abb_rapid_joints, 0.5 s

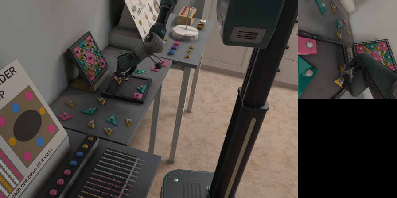R joints 60 56 -115 113 -9 -52 70, 449 -191 844, 26 -32 -91, 84 54 5, 2, tips 17 34 106, 19 57 108, 6 44 65, -10 43 58, -22 41 52. Torso joints 827. Base. Camera 333 1042 1640, -1 -80 -60, -100 -5 8
MoveAbsJ [60.1,56.1,-114.9,112.9,-9.4,-52.1,70.1], vmax, fine, tool0;
g_MoveTo 2.1;
Set_thumb [17.4,33.8,106.2];
Set_index [18.7,57.4,108.0];
Set_middle [6.4,44.5,64.8];
Set_ring [-9.9,42.6,57.7];
Set_little [-21.9,41.0,52.5];
Set_torso [827.3];
Set_base [0.0,0.0,0.0];

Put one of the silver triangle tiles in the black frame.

MoveAbsJ [60.0,56.0,-114.9,112.5,-9.4,-51.6,70.1], vmax, fine, tool0;
g_MoveTo 0.0;
Set_thumb [17.4,35.8,105.2];
Set_index [18.7,54.4,107.0];
Set_middle [6.4,43.4,67.7];
Set_ring [-9.9,41.6,59.7];
Set_little [-20.7,40.0,54.6];
Set_base [0.0,-0.1,0.0];
